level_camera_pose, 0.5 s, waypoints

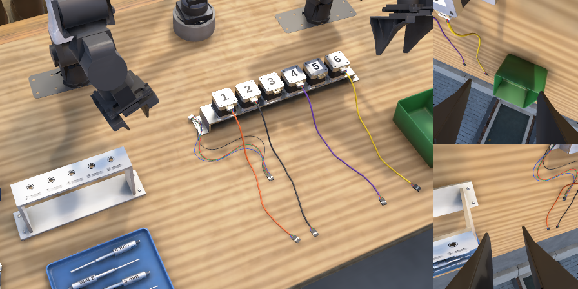R -107 814 625, 42 88 -22, 80 -25 54, 37. L 410 846 854, 5 75 -66, 89 27 37, 75. Camera 961, 4 82 58, 100 -5 0
R473703406542588478580475554037 L602711464505575434589527537075

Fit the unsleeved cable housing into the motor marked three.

R491722439527594480561499579028
